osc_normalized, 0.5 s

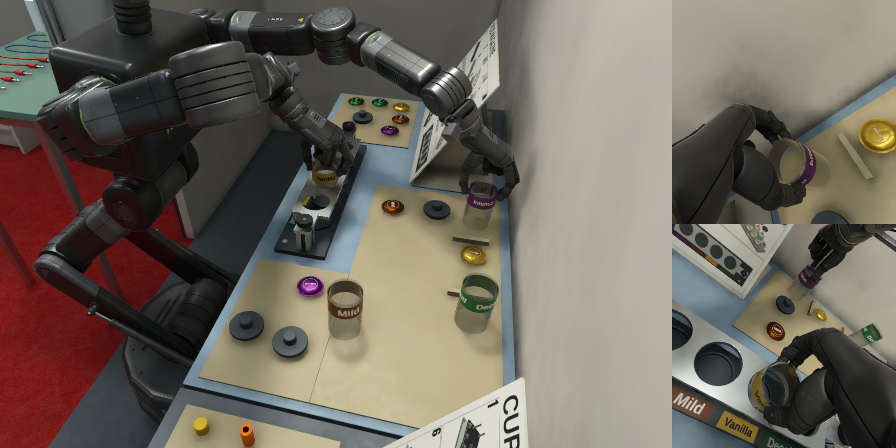R 399 13 96, 0 2 -100, 100 1 0, 48, tips 14 13 124, 23 77 125, 6 77 125, -10 43 55, -22 42 50. L 727 25 83, 0 0 -100, -100 -1 0, 54, tips 15 -11 124, 24 -80 125, 6 -79 125, -10 -40 66, -22 -39 59. Base. Camera 630 -805 660, -19 74 -65, 97 25 0

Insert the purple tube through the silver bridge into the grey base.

[0.000, 0.000, 0.000, 0.000, 0.000, 0.000, 0.30, 0.000, 0.000, 0.000, 0.000, 0.000, 0.000, 0.000, 0.000, 0.000, 0.000, 0.000, 0.000, 0.000, 0.000, 0.000, 0.001, 0.000, 0.112, 0.000, 0.000, 0.000, 0.29, 0.024, -0.298, -0.095, -0.007, 0.159, -0.033, 0.000, 0.120, -0.045, 0.001, -0.001, -0.019, 0.006, -0.001, -0.022, 0.000, 0.000, 0.000]
